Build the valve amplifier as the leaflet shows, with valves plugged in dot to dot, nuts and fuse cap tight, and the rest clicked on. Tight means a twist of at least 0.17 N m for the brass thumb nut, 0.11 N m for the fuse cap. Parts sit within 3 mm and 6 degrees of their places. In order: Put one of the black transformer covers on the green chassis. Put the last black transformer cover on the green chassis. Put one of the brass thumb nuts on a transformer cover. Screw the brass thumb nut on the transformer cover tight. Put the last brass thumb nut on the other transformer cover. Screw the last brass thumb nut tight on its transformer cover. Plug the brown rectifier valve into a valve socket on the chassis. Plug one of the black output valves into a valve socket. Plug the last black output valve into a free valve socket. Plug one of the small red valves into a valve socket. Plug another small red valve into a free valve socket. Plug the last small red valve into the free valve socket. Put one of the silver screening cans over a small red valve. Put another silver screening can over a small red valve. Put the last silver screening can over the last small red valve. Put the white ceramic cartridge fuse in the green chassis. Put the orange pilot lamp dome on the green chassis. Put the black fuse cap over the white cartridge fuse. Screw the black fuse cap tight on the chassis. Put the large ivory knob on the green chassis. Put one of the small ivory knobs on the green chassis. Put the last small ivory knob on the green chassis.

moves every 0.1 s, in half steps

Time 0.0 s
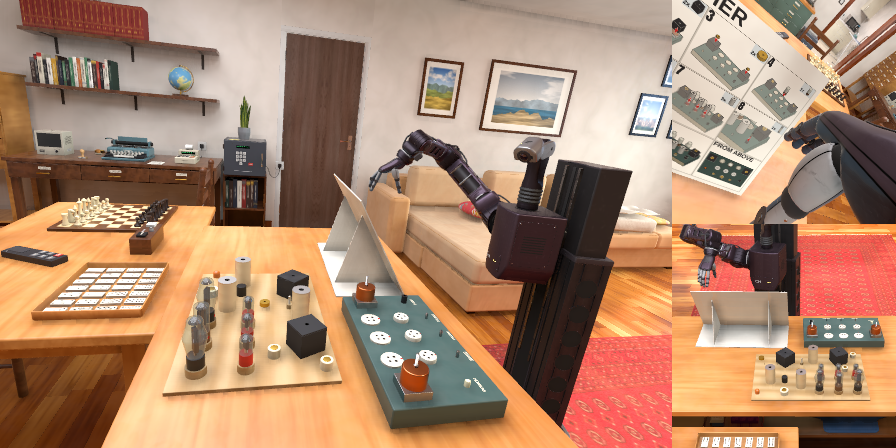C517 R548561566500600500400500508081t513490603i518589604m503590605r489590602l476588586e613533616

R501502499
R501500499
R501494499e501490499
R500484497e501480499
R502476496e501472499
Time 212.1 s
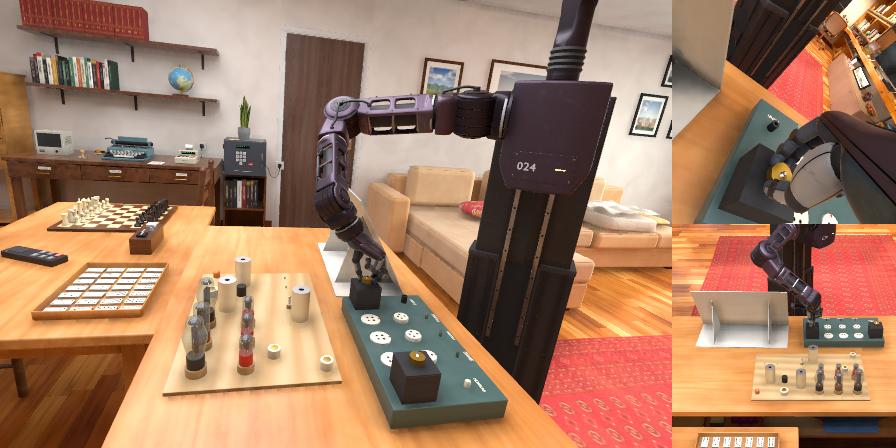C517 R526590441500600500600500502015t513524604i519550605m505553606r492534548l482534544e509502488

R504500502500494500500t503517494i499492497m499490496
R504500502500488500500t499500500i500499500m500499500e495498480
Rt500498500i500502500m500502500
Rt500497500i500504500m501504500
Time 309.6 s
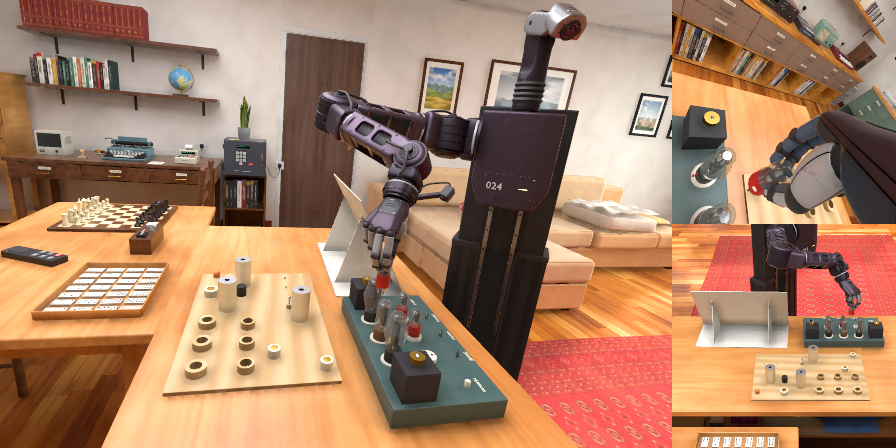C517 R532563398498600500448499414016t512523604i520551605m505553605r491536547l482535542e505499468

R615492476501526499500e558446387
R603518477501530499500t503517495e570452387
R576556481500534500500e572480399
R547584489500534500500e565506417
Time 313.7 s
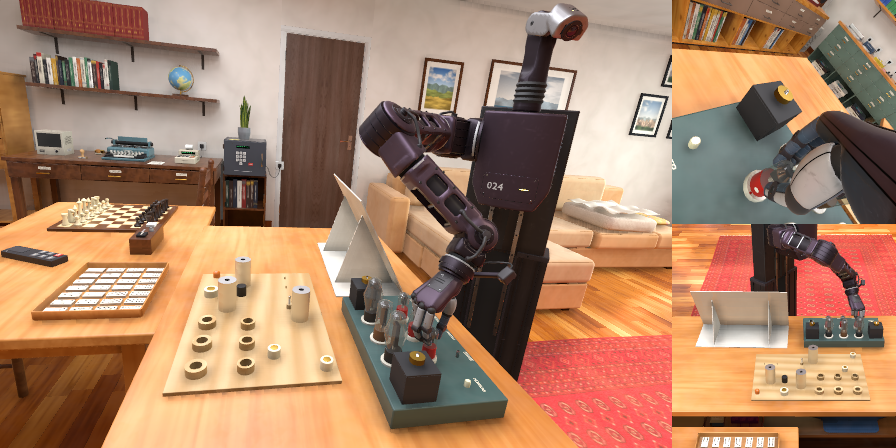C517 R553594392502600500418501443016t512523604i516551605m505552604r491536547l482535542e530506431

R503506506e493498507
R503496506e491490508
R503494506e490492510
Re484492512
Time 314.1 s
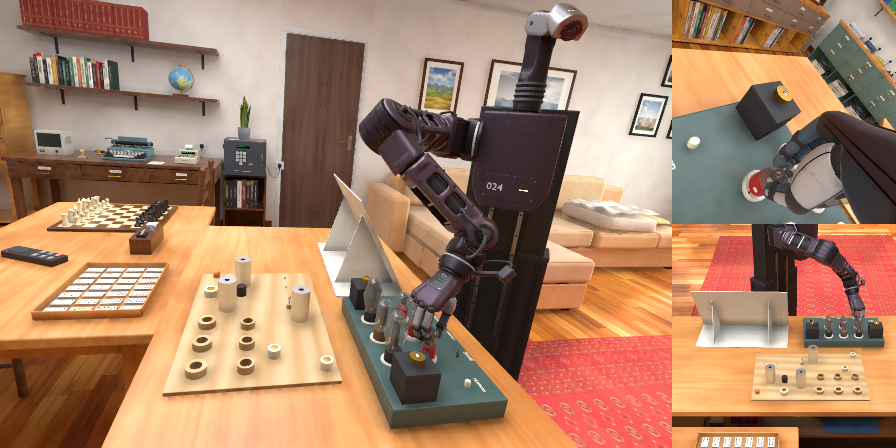C517 R553594392502600501418502443016t512523604i516552605m505552605r491536547l482535542e530505430

hold
hold
hold
R503500503t502517495i501490497m500492497
Rt500499500i500499500m500499500
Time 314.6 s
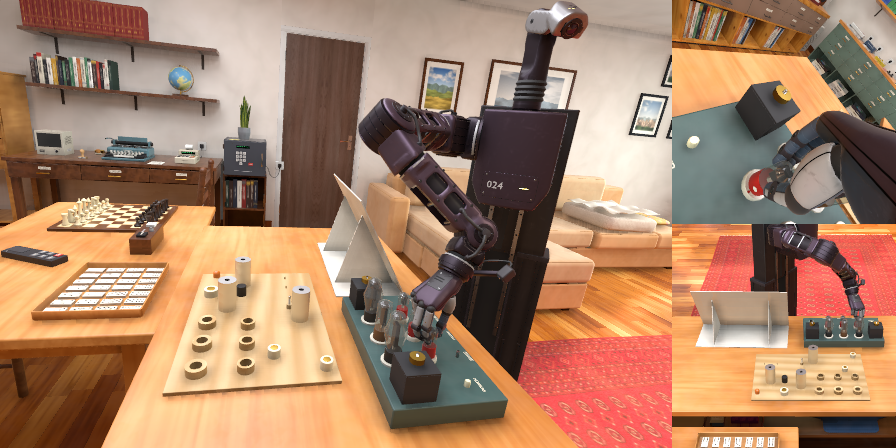C517 R553594392502600500418502443017t512523604i517552606m505553605r491536547l482535542e530505430

Rt500498500i499502500m500502500
Rt500496500i499504500m500504500
Rt500492499i499510499m500510499r500500501l500500501
Rt501493500i501511499m500509500r500498505l501497503
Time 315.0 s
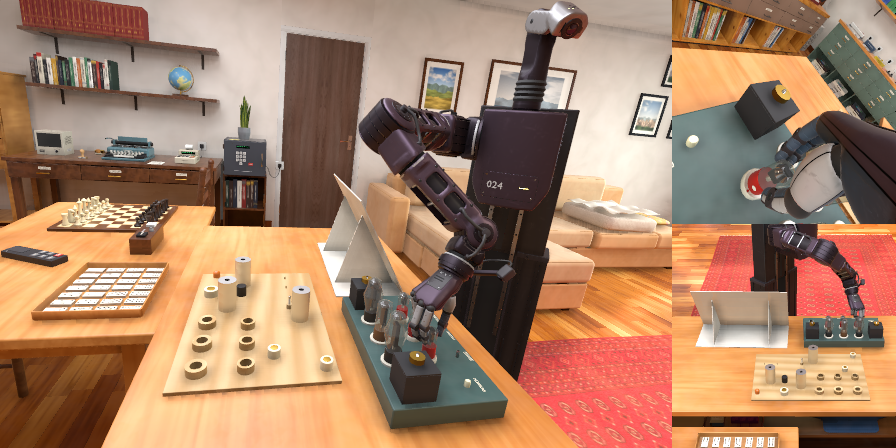C517 R553594392502600501418502443031t512517604i516560605m505560605r491536547l482535543e530505431

Rt501497500i503507499m500505500r500499504l500499503
Ri503501500r501498503l500499505
Rr500500504
R504488502r500500504l501499503
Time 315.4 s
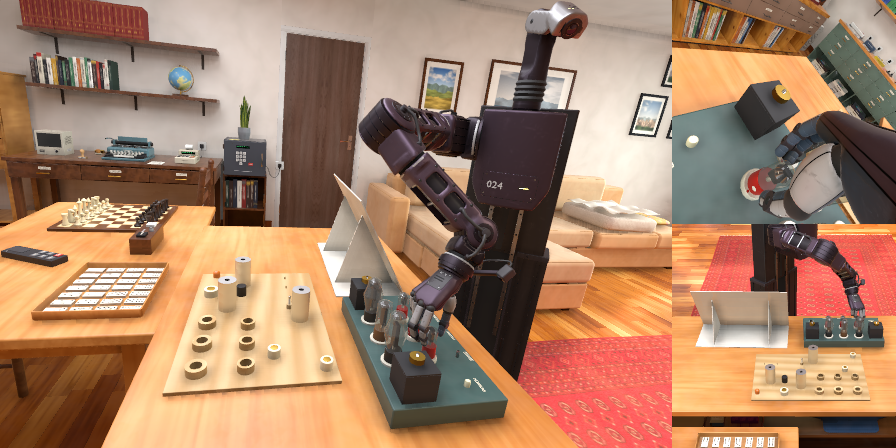C517 R553593392502600501418502443036t513515604i519563605m505563605r492534553l482533548e530505431

R504464502500498500500l501499502
R497438506500488500500
R488420511499476501500r500500501e460426551
R470422523499466501500e447422575
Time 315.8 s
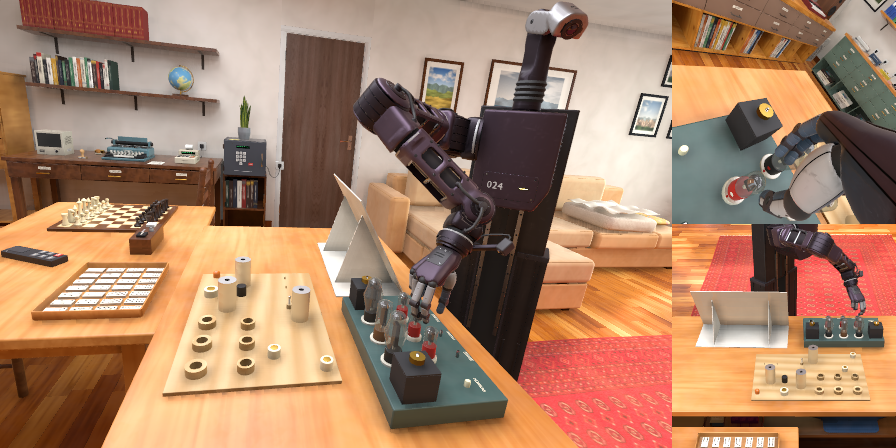C517 R551583393502600500422501437035t513515604i519563605m505563605r492534555l482532550e527496435

R447440539500462500500e419452609
R429464550501460499500t500490500i501510500m500510500e397498641
R419484557500460500500e396532664
R415492558499460501500e416550673
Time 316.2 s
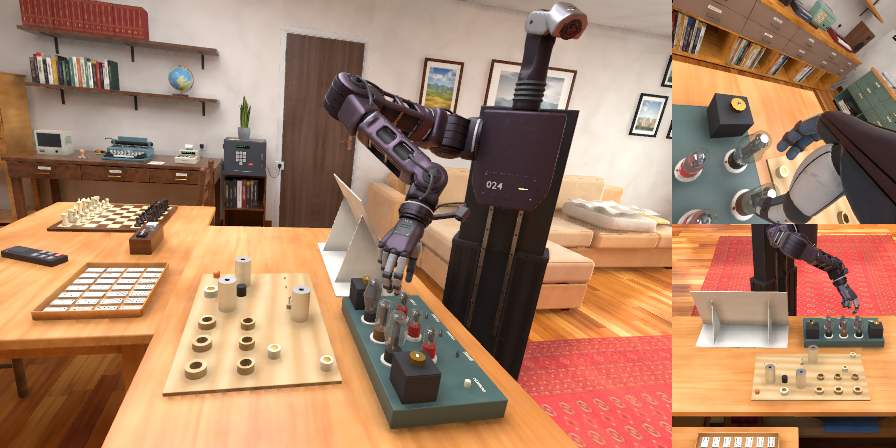C517 R535573403502600500445501416052t513507604i520572605m505572605r492534555l482532550e510492458

R416494557500462503500t500497500e438554674
R419494557501462501500e460552673
R418496558501462501500e481552661
R415496558500460500500e499548641
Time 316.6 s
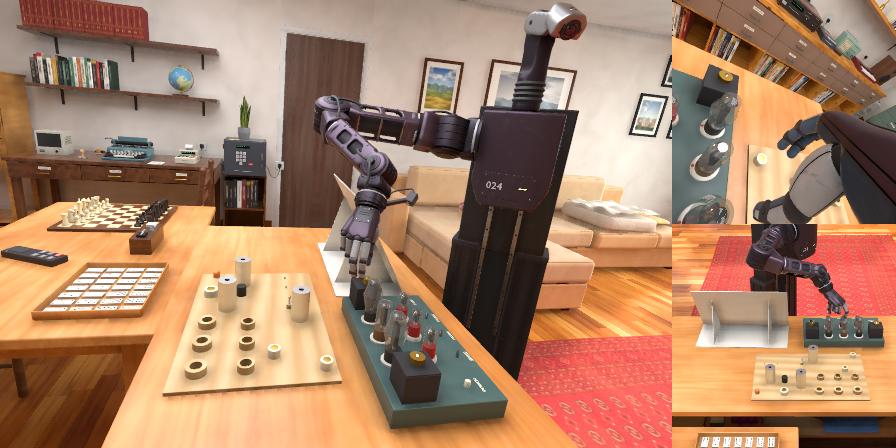C517 R518572414501600501469501405055t512505604i520573605m505573605r492534555l482532550e501502491

R415496558499460501500e509540621
R418496558499462501500e516530595
R419496557500462503500
R423508553499460501500
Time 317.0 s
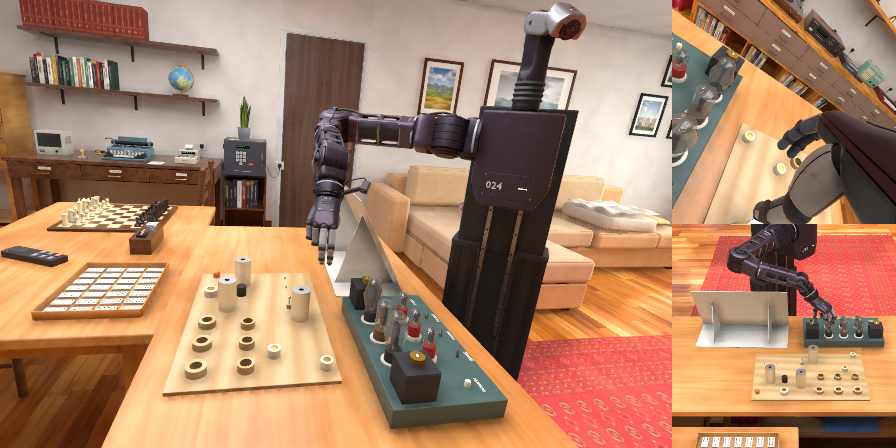C517 R500571426500600500495500400055t512505604i520573605m505573605r492534555l482532550e504509513

R429526550499458501500
R446548542500462500500
R471564525501464501500
R491568511500470503500
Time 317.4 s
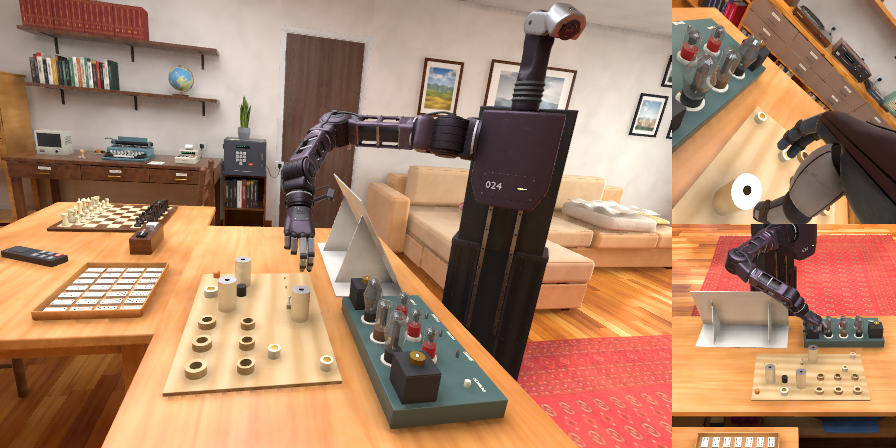C517 R489581433501600500521500402055t512505604i520573605m505573605r492534555l482532550e505510515

R504556504500480503500
R508540503500488500500
R508526503
R507516504
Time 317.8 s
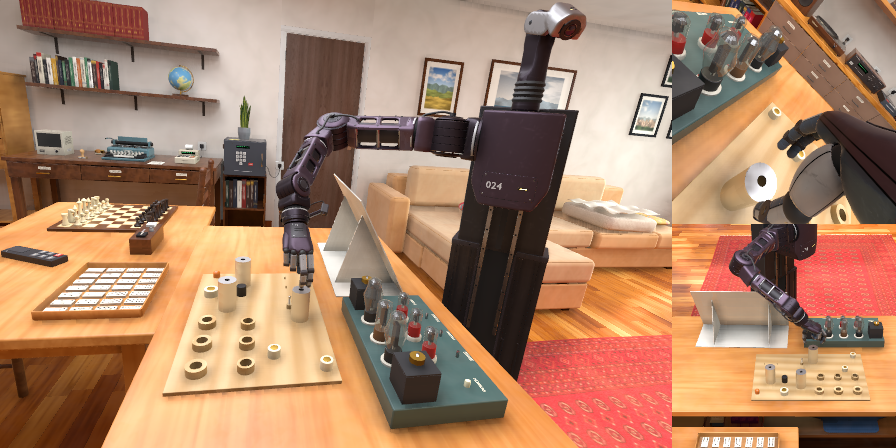C517 R489589433501600499528499404055t512505604i520573605m505573605r492534555l482532550e503512510

hold
R508500503501500501500
hold
hold
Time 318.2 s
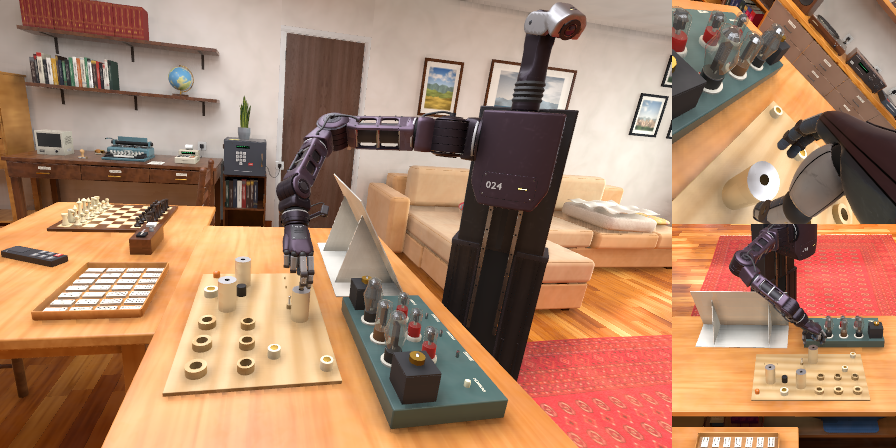C517 R489590433500600500528499404055t512505604i520573605m505573605r492534555l482532550e503512510

R507512502
R507526499501500501500
R506538500
R507538502t500507500i500495500m500495500
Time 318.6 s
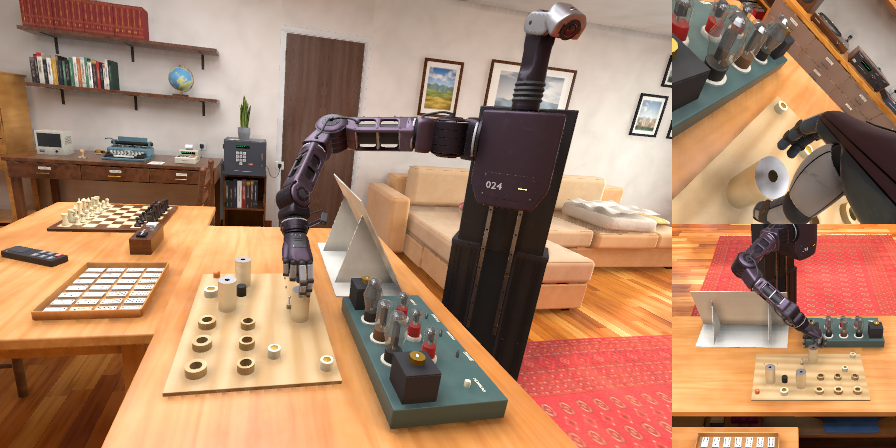C517 R489594432500600500529500404055t512505604i520573605m505573605r492534555l482532550e503513507

R508528503
R507516502i500495500m500495500
R507506502t500504500i500495500m500495500
Rt500504500i500495500m500495500
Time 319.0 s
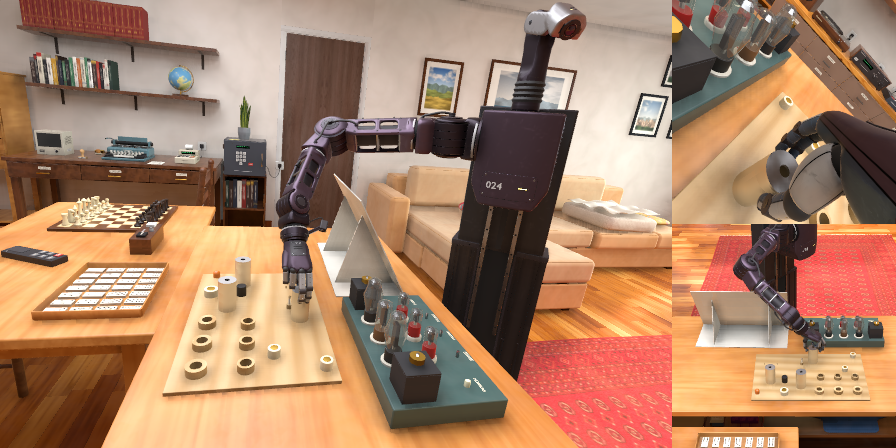C517 R489599433500600500528500404040t513513604i520565605m505566605r492534555l482532550e502515505

R507498502t500504500i500495500m500495500
Rt500504500i500495500m500495500
Rt500499500i500495500m500495500
Rt500502500i499499500m500499500
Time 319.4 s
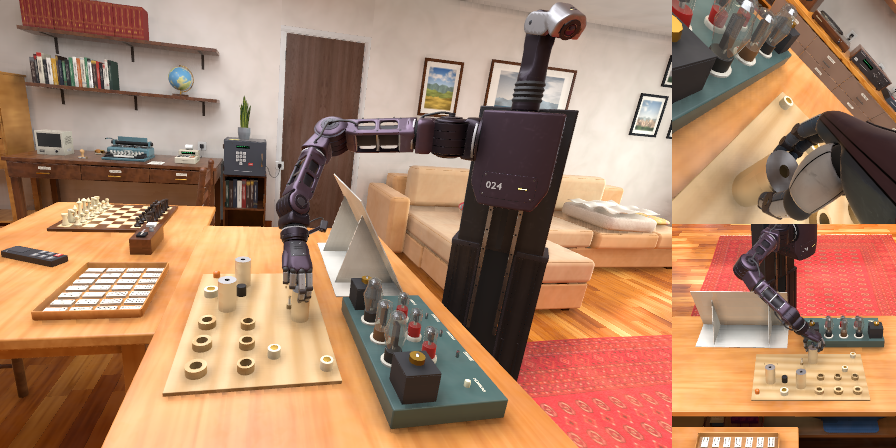C517 R489599432500600500528500404035t513514604i520561605m505562606r492534555l482532550e502515505

Rt501511499i499497500m500497499r500500499l500501499
Rt501519497i499495499m500495498r500500497l500500498
Rt501519496i499492498m500493497l501500498
Rt501519496i499489498m500490497r500500498l501500498
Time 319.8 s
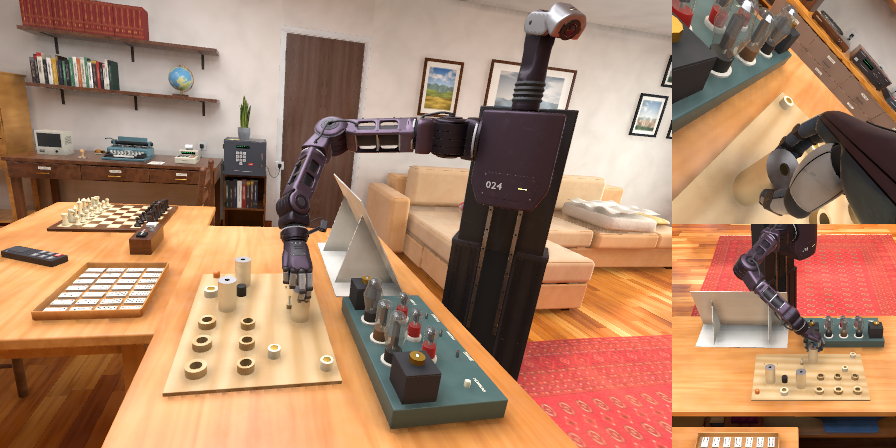C517 R489599433500600500528500404033t513517604i520561605m505562605r492534553l483533548e502515505

Rr500500498l501500498
R506494503i499489498r500500498l500500498
R506490503r500500498l500500498
R507474502
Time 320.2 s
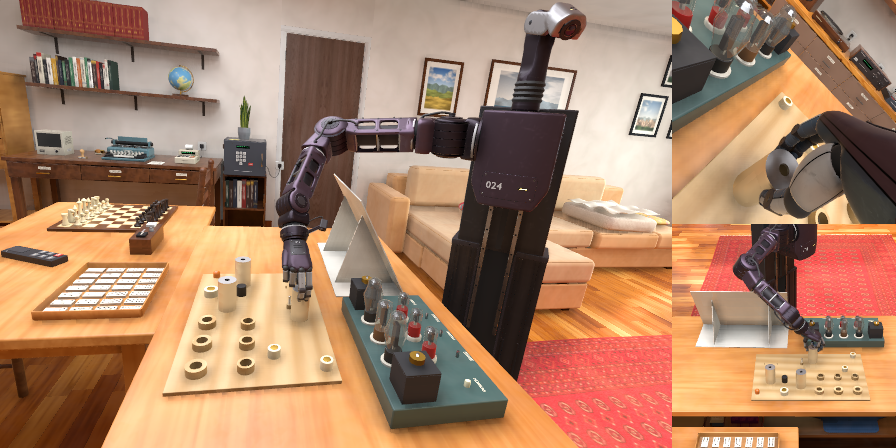C517 R489598433500600500528500404032t512516605i520561606m505561605r492534550l482533546e502515505

R507454502r500500498l500500498
R507428502501494501500
R507408502501488501500
R510396499500482500500r500501499l500501499
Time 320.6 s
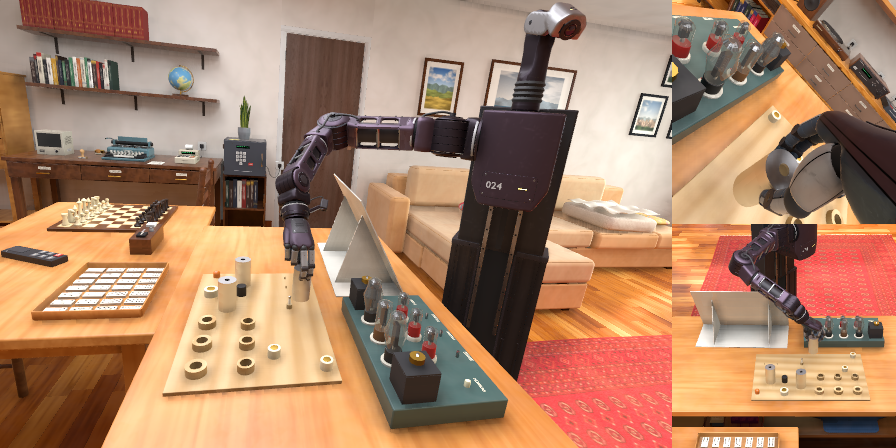C517 R489586433499600500532500405032t512516605i520561606m505561605r492534549l482533544e503512510

R516390496500478500500
R536402483500478500500
R562424466501478499500
R583452451501478499500t502519495r500501499l500501499
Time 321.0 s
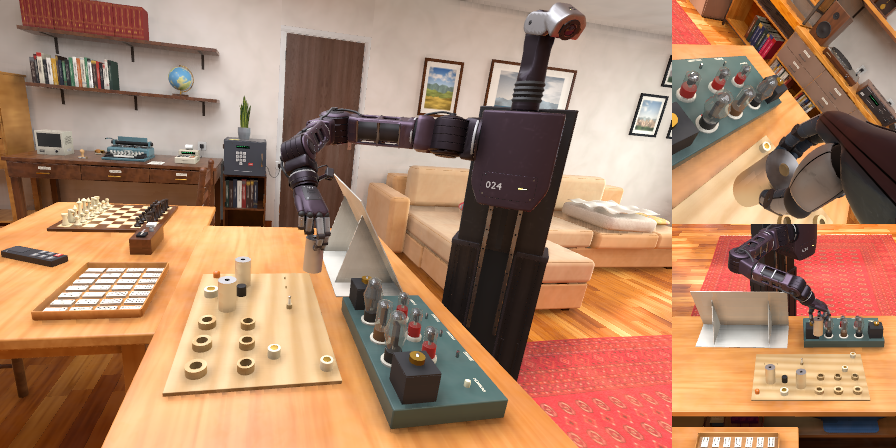C517 R497565428500600500547500412032t512516605i520561606m505561605r492535548l482534543e504509512

R594472445501478499500e488480437
R601484441500478500500e488478432
R601488441500478500500e489480425
R601490441500478500500e492484419
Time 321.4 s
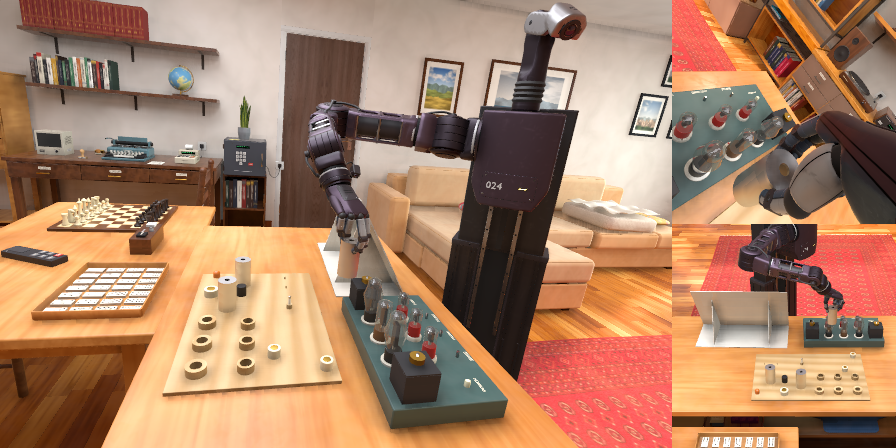C517 R516562416499600500560500420032t513516604i520561606m505561605r492535547l482535542e501505500

R599490442500478500500e497484415
R602490442500478500500
R602490442500478500500
R601492441499480499500
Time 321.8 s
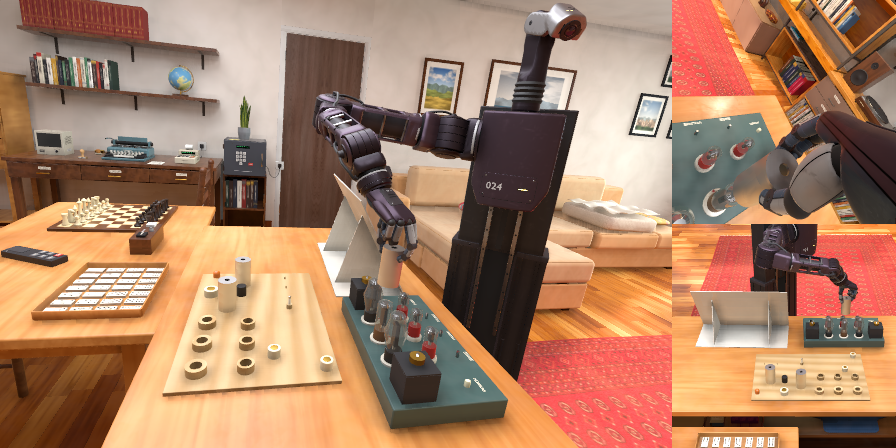C517 R535560403499600500572501430032t513516604i520561606m505561605r492535547l482535542e502500483

R599496442499480499500e518492406
R591510447500480500500
R572534460500480500500
R550548475500484500500
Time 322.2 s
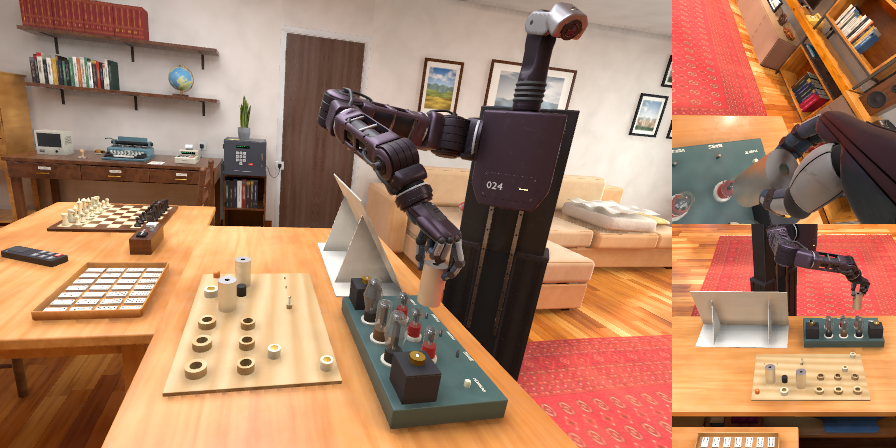C517 R550562394500600501580501440032t513516604i520561606m505561605r492535547l482535542e506499464

R527548488497490500500
R514540498497494500500
R507530502
R507518502
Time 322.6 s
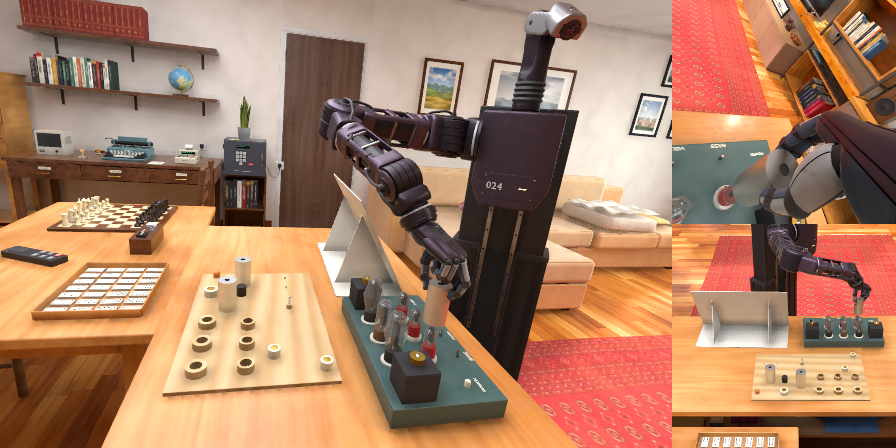C517 R553571392500600500583500445032t513516604i520561606m505561605r492535547l482535542e507504460

hold
R506504503
hold
hold
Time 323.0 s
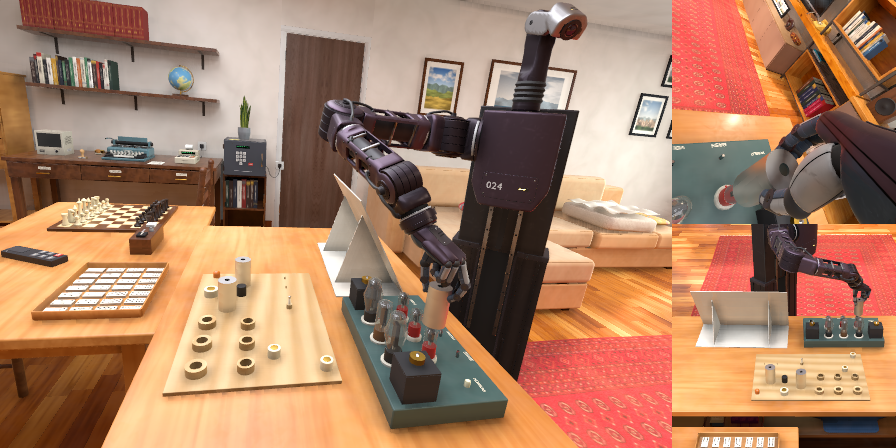C517 R553572392500600499583500444032t513516604i520561606m505561605r492535547l482535542e507505460

R504512502501500499500
R503526503504498496500
R503544503
R504554502e502536496
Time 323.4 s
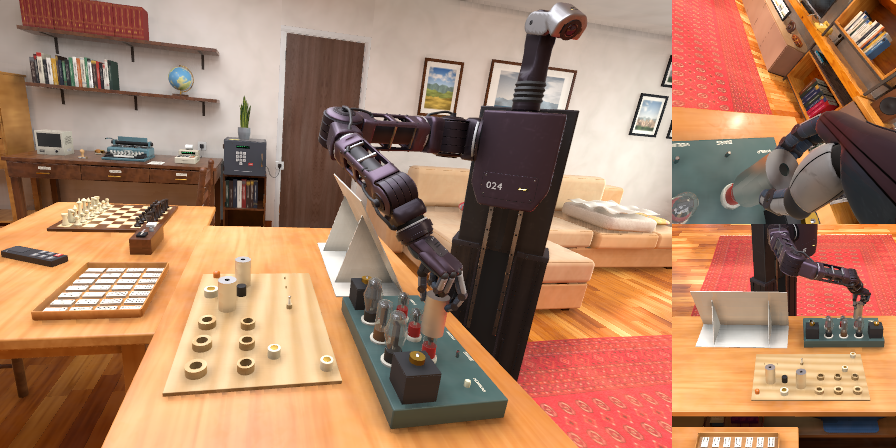C517 R553578392502600502584499445032t513516604i520561606m505561605r492535547l482535542e508509459

R506562503
R506560503
R506544503
R506524503
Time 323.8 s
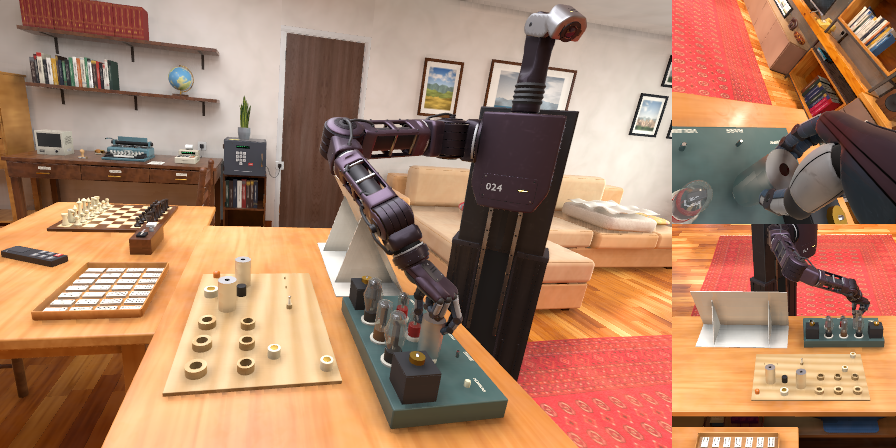C517 R553588392502600501584499445032t513516604i520561606m505561605r492535547l482535542e509514457

R506512503
R506510503
hold
R504504502
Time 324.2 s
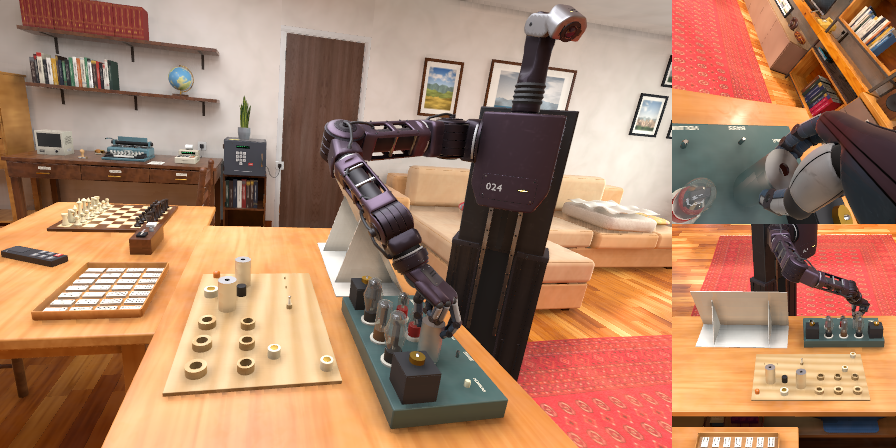C517 R553589392502600501584499445032t513516604i520561606m505561605r492535547l482535542e509516457

hold
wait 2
R506504503
R506508503
R504512502
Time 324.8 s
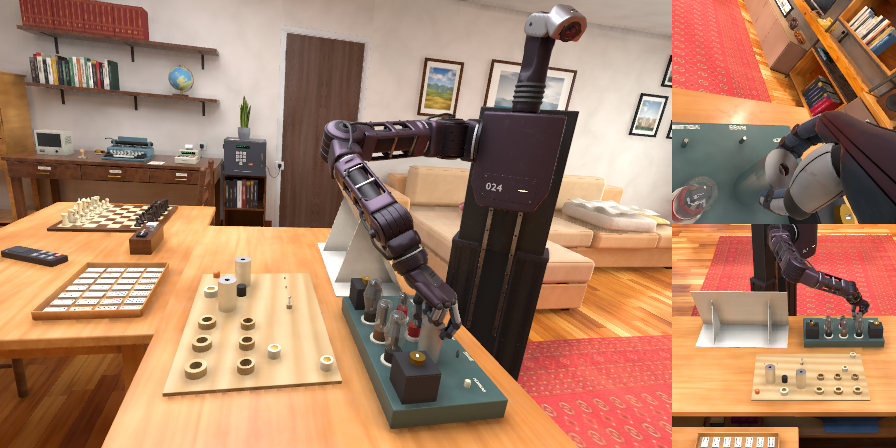C517 R553590393502600501584499445032t513516604i520561606m505561605r492535547l482535542e509516457

R504512502
R506510503
hold
hold
R504502504
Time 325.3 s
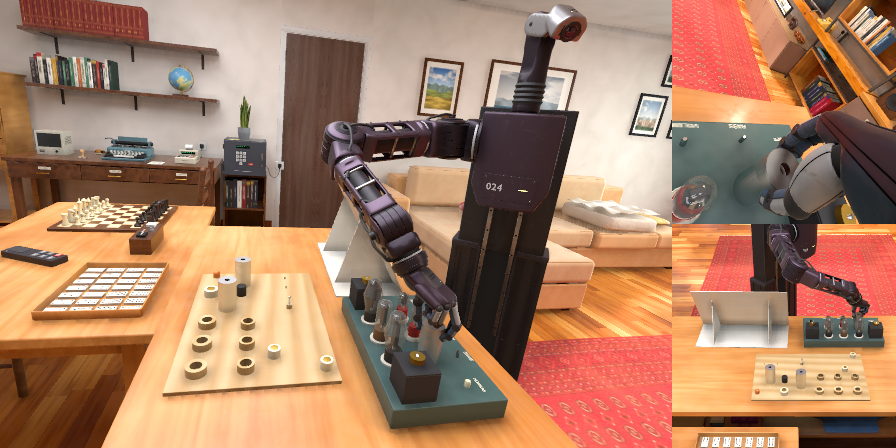C517 R553591392502600501584499445032t513516604i520561606m505561605r492535547l482535542e509517457

R504496504t501519495m500492498r499501499
R506496503
R506496503
hold
hold
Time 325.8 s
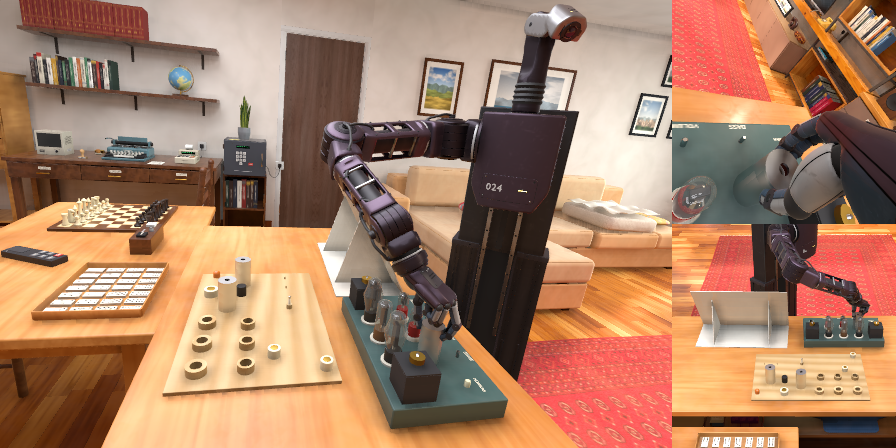C517 R553590392502600501584499445033t512516604i520561606m505562606r491536547l482535542e509517457

R506498503t500509499i499494499m500495499
R506500503t501500500i500499500m500499500
Rt500498500i500502500m500502500
Rt500497500i500504500m500504500
Rt500491499i500512499m500510499r500500501l500500501
Rt500490500m500511500r500498505l500499502
Rt500494500m500507500r500499504l501498505
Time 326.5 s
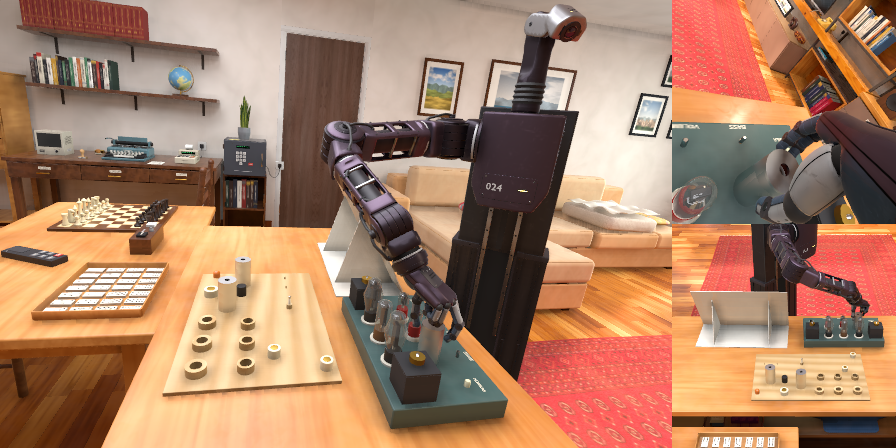C517 R553590392502600501584499445048t513509604i520570606m505569605r491536547l481535543e509517457

Ri500501500m500502500r500499506l501499503
hold
R506486503500502500500r500499503l500500501
R504460504500504500500r500500502e493478513
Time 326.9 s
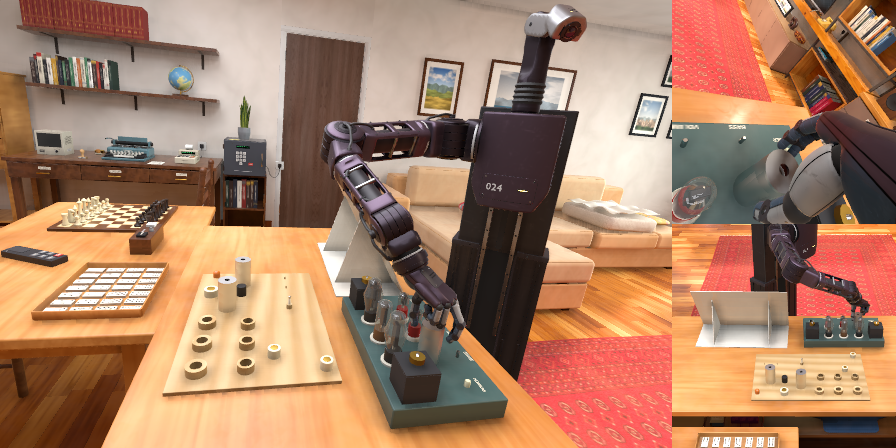C517 R553590392502600501584499445055t512505604i520573605m505573605r491534554l482533547e509516457

R493434507500512500500l500500501
R477416513500524503500r500500501l500500501
R453430526500534503500l500500501
R424460539500538500500l500500501
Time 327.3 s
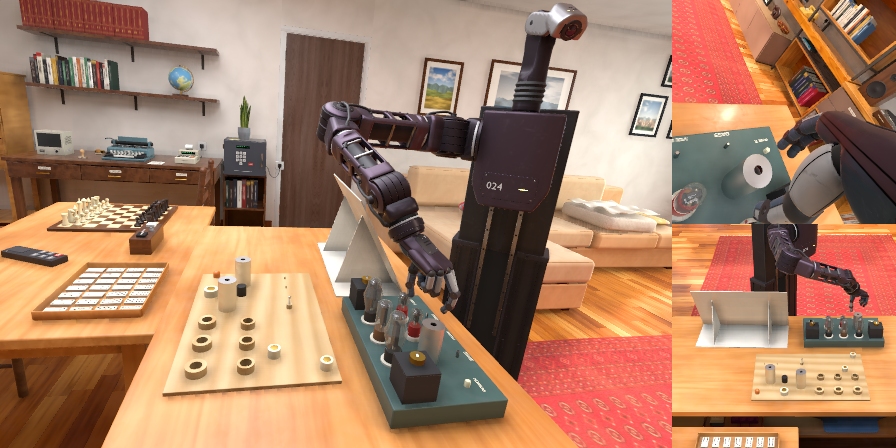C517 R547575395502600500575499433055t512505604i520573605m505573605r491534555l482533548e506505465

R405494545500540500500l501500501e475506590
R397510548501540501500l501500501e481512587
R397514548501540501500e488512577
R400516548501538501500l500500501
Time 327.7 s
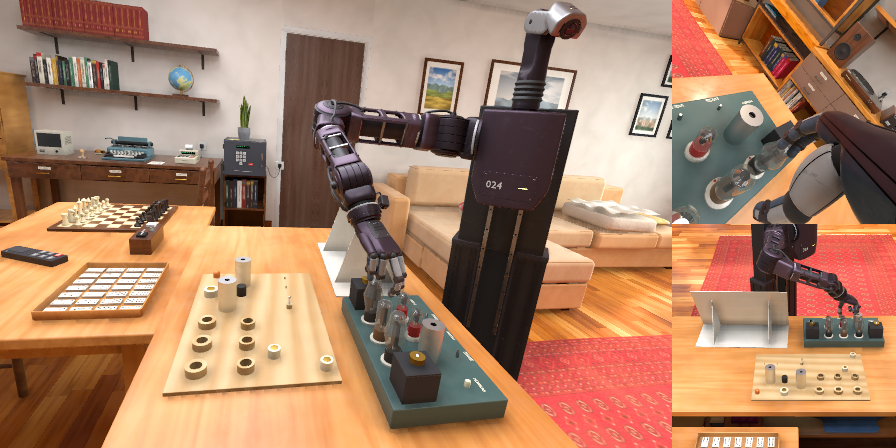C517 R526575404503600500554499416055t512505604i520573605m505573605r491534556l482533549e501505482

R400516548500538503500
R400514548501538504500
R400514548503540503500
R400514548501540501500e503512538
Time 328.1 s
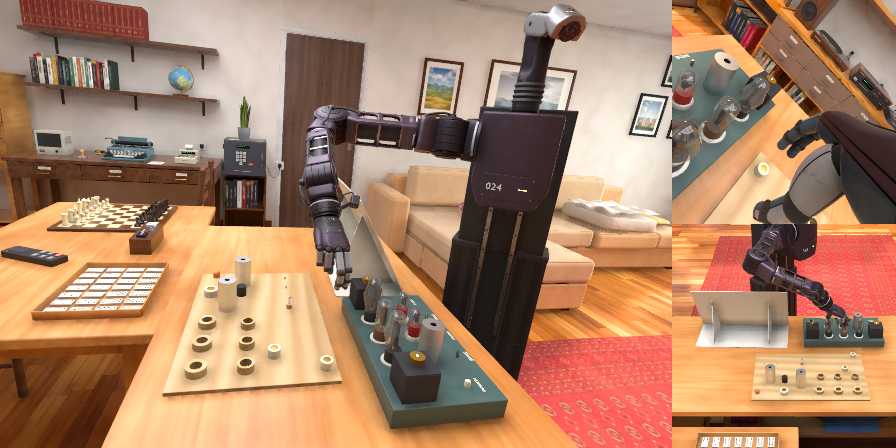C517 R507578412502600500533499405055t512505604i520573605m505573605r491534556l482533550e501508496

R400516548501538501500e502510528
R400516548501538501500e502508520
R400514548501540501500
R401512547500540503500
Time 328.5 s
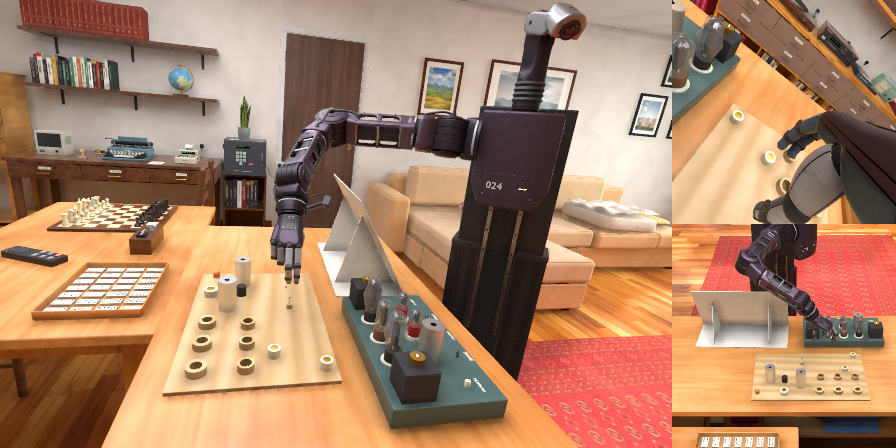C517 R483581422502600500503500400055t512505604i520573605m505573605r491534556l482533550e502509504

R400512548501540504500
R401512547503538503500
R405514545501538501500
R415516541501534501500
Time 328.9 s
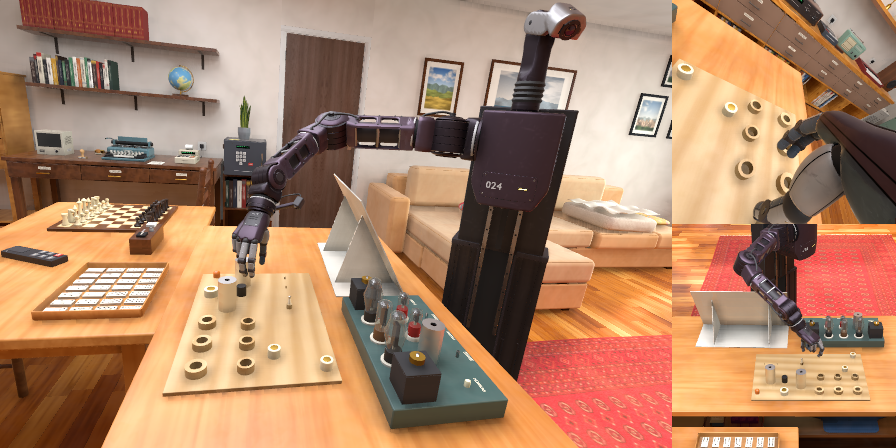C517 R464584430501600500479500402055t512505604i520573605m505573605r491534556l482533550e502512505

R431516535501528501500
R451516524503522503500
R471514516500514503500
R484508512
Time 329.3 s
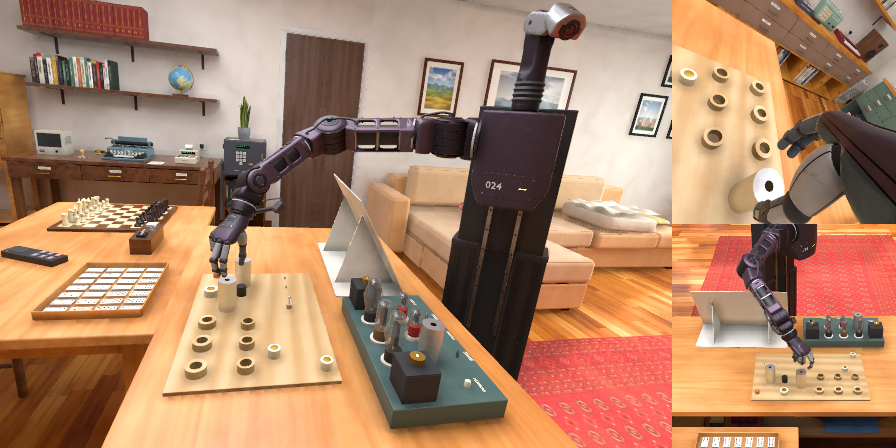C517 R449588436501600501461501408055t512505604i520573605m505573605r491534556l482533550e502514501

R495504510
R504500504
hold
hold
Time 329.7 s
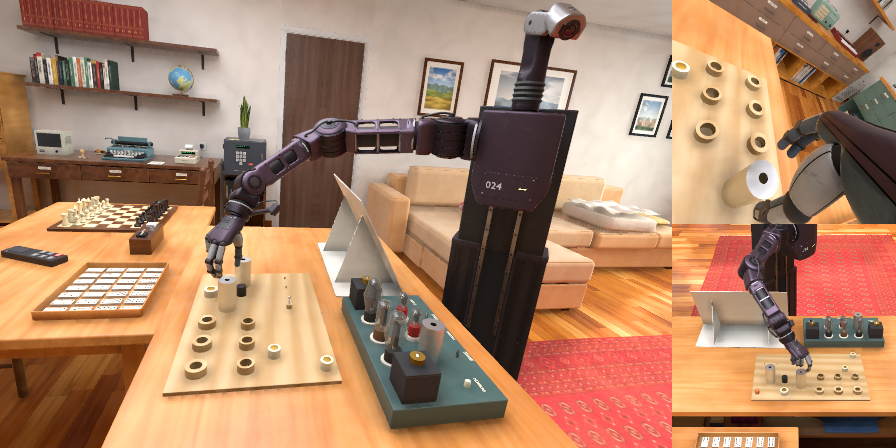C517 R446590437501600500460500408055t512505604i520573605m505573605r491534556l482533550e502516500

hold
hold
hold
R510494502
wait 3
R510510502501502501500
R511526500503502503500
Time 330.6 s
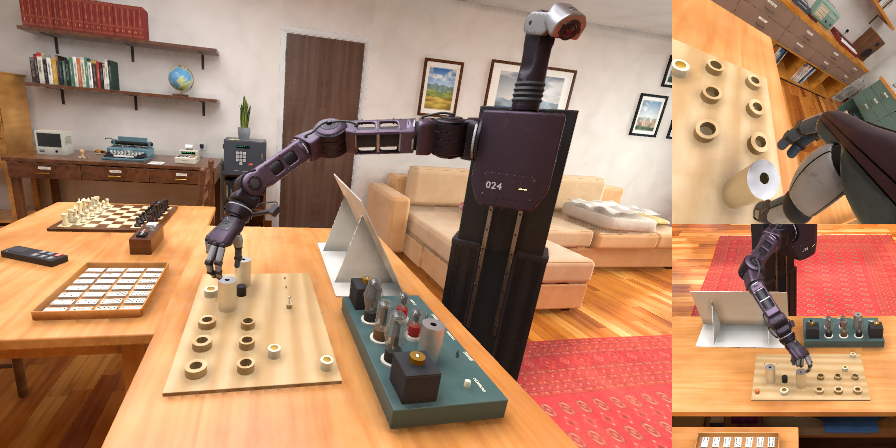C517 R446591437500600500460500408055t512505604i520573605m505573605r491534556l482533550e502516500

R511536500
R511534500t500506500i500495500m500495500
R510526502
R510516502t500505500i500495500m500495500
